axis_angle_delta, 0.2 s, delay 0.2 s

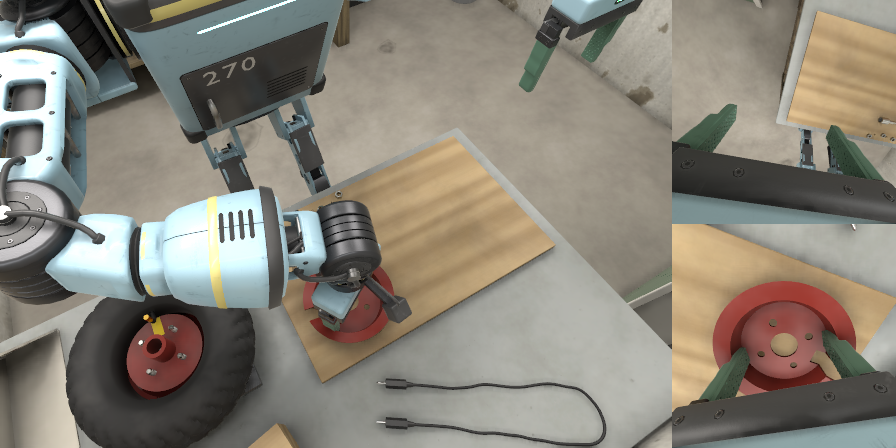R 504 -50 29, 0 2 -100, 52 -86 -2, 89. L 420 349 245, 0 0 -100, 0 -100 0, 110. Base. Camera 675 -144 620, -44 21 -87, 48 87 -3

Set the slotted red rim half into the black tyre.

right position: 0.0 -0.4 4.1; rotation: -0.33 -0.55 -0.77 0.3; gripper: 11.0
left position: 0.0 0.0 0.0
